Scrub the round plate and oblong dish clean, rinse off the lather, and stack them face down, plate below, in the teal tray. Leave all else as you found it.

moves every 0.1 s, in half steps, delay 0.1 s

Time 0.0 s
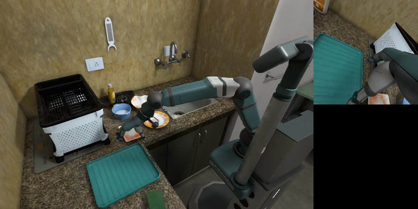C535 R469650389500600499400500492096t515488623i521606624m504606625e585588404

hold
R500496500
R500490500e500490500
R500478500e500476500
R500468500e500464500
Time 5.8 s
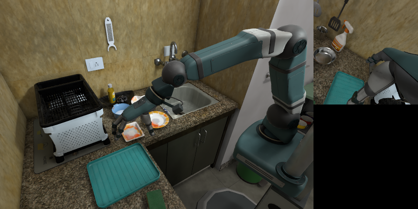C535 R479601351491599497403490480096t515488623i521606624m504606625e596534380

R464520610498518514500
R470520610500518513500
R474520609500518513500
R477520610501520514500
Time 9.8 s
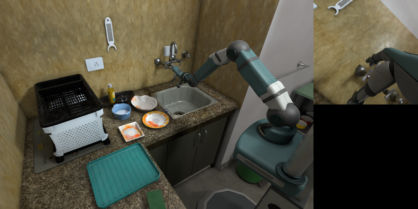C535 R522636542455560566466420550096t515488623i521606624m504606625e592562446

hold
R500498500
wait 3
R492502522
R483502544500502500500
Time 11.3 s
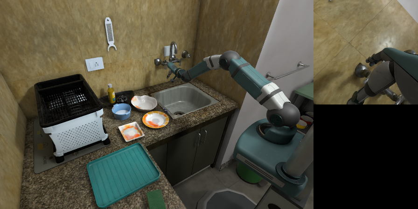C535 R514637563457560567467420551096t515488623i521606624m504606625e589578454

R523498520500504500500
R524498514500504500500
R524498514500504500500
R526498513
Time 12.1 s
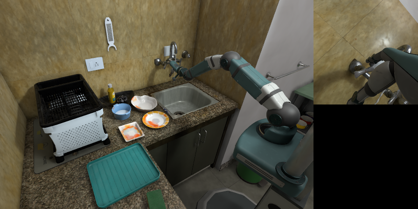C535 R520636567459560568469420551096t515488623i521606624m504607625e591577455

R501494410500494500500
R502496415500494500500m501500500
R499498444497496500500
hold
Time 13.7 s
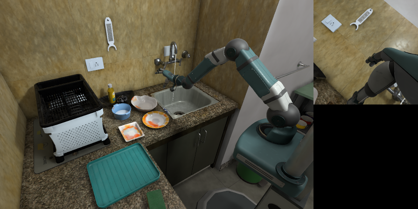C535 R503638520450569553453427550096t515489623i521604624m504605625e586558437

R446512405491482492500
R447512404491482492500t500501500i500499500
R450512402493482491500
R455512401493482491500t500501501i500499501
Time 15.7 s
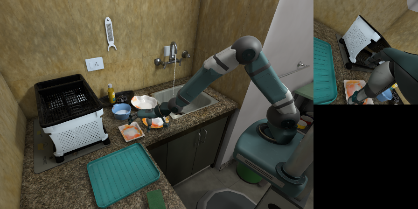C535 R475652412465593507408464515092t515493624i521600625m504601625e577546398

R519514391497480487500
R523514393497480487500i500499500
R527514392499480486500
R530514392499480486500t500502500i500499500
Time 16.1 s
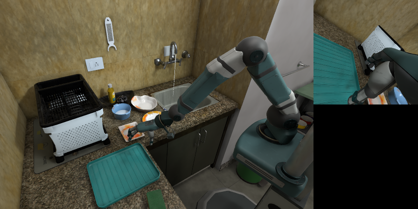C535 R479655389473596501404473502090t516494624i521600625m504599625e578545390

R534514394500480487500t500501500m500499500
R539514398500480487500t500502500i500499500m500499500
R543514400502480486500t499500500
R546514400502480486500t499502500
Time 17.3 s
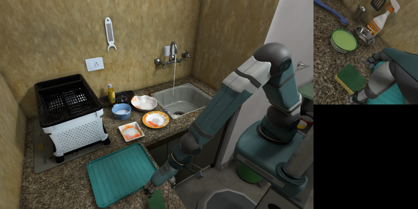C535 R503664335500600500407500464085t515497624i521597625m504597625e582544370

hold
hold
hold
R500502500
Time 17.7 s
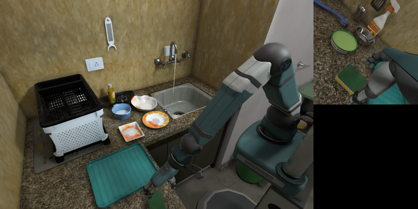C535 R503664335500600500407500464085t515497624i521597625m504597625e582544370

hold
hold
hold
R489520496
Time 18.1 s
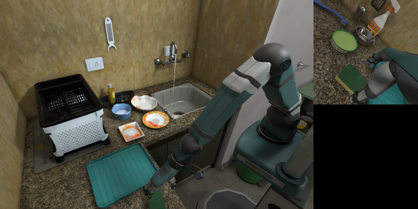C535 R503664335500600500407500464085t515497624i521597625m504597625e582545370

R480540490
R476548489
R480546490
R486544496
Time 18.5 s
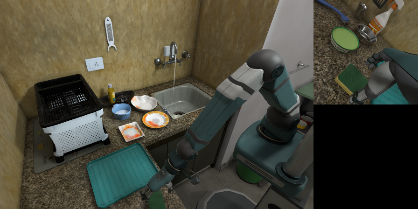C535 R500671333501600500407500464085t515497624i521597625m504597625e577549367

R493542498
R497540500
R500534500
R501520502
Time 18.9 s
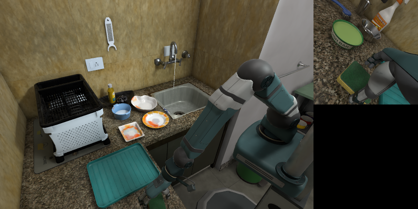C535 R498680332500600500407500464085t515497624i521597625m504597625e571556365

R500508500
hold
hold
Rt500506500i500494500m500494500
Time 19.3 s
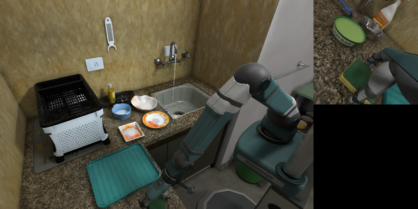C535 R498683332500600500407500464085t515497624i521597625m504597625e570558365

Rt500512500i500488500m500488500
Rt500512500i500488500m500488500
Rt500512500i500488500m500488500
Rt500511500i500488500m500488500
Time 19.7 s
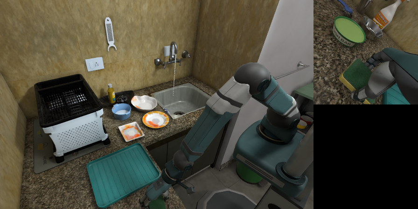C535 R498683332500600500407500464065t515506624i521587625m504587625e570558365

Rt500501500i500497500m500497500
Rt501516498i500490499m500495499
Rt502533493i500480496m500490497
Rt504545487i499472493m500485496
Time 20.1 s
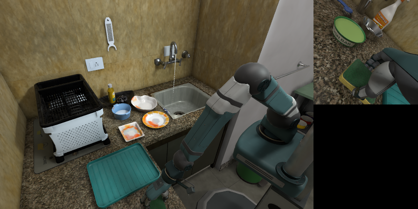C535 R498683332500600500407500464054t515511624i521580625m504580625e570558365

Rt504540486i499473492m500484496
Rt503527490i499479494m500487497
Rt501515495i500485497m500490499
Rt501508498i501490498m500493500
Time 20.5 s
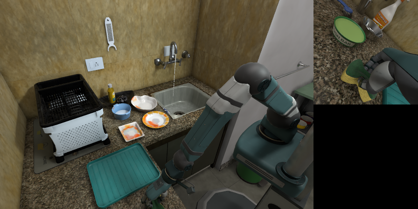C535 R498683332500600500407500464017t516535621i520566623m504569623e570557365

Rt500503500i501494500m500495501
Rt500503500
R501476502t500503500i500495500m500496500
R501440502t500504499i500495499
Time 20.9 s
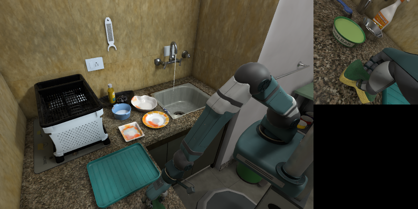C535 R498683332500600500407500464025t515528624i521567625m504568625e570557365

R496418514501502502500t500505499
R490418536501506502500t500506499i500496499m500497499
R478438563500512503500t500506499
R468466589501516504500t501506499
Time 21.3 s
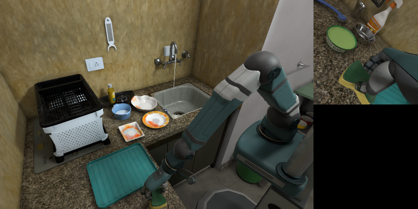C535 R497668336499600500406499465030t515522625i521568626m504568626e577549369

R465484604501518504500i500497499
R466490608502518506500
R468490612502518506500t500507499
R473490611502518506500
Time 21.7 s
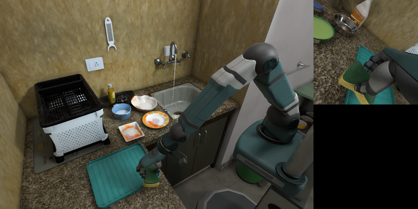C535 R490663355496600501403496478033t515521625i521569626m504568626e578546377

R477490613502520506500
R481490614502520506500
R486490615504518505500i500496500
R489490615504518505500
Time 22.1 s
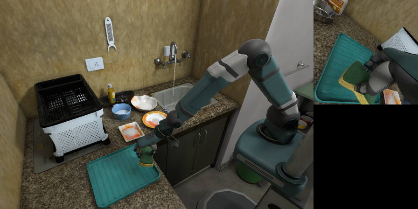C535 R485661378492600503401492491034t515520625i521569626m504568626e577546386

R495490616504518505500
R499490615504518505500m500497499
R505490616504520505500
R509490615504520505500
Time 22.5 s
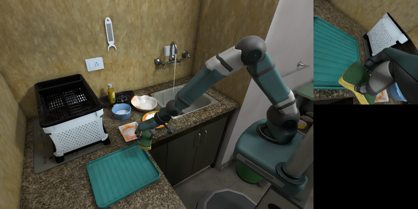C535 R483659402489599506401489504034t515520625i522570626m504568626e578545395

R514490614504518505500
R518490613504518505500
R521492614505518503500
R525492613505518503500
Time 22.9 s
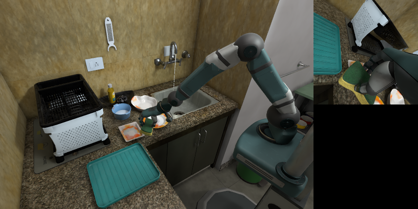C535 R486657425487599510403486518034t515520625i522570626m504569626e580545403

R528496613507518505500
R531500610507518505500
R533504609508516504500
R534508611508516504500
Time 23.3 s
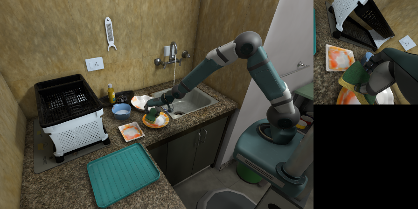C535 R491656448486598515406482530034t515520625i522570626m504569626e582545410

R537514608508516504500
R537516606508516504500
R539518604510514503500
R542520605510514503500
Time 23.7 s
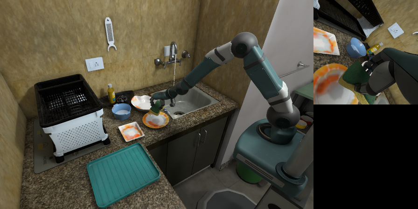C535 R498658471485596522411477539034t515520625i522570626m504569626e583548419

R546520604510514503500
R549520601510514503500
R552520599511514501500
R554520598511514501500
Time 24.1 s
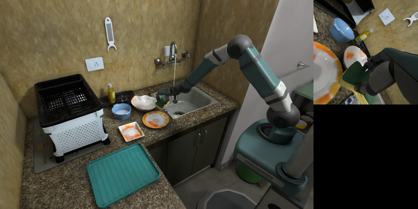C535 R507663492487594530416473547034t515520625i522570626m504569626e584553429

R559520594511514501500
R562520591510514500500
R566520590510514500500
R569520588510514500500
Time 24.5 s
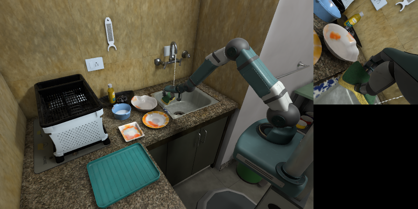C535 R519667512489592538421469553034t515520625i522570626m504569626e587558438

R571520587510514500500
R569518588510514500500
R561524587510514500500
R548532587507512499500
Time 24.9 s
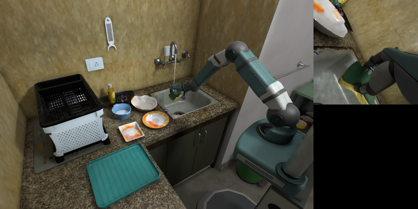C535 R533671531494589545427465558034t515520625i522570626m504569626e591564447

R526544584506508498500
R499552577504504499500
R480556569
R468554563
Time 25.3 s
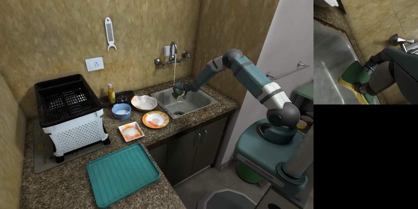C535 R539680548498587549430463562034t515520625i522570626m504569626e592577456

R465540558
R467522554
R468508550
R469502548
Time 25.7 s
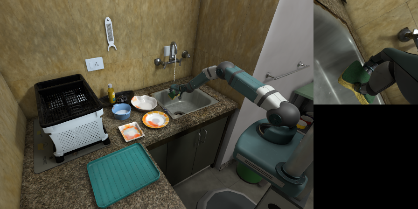C535 R533688561498587549430463562034t515520625i522570626m504569626e590594461

R476500534
R487498516
hold
hold
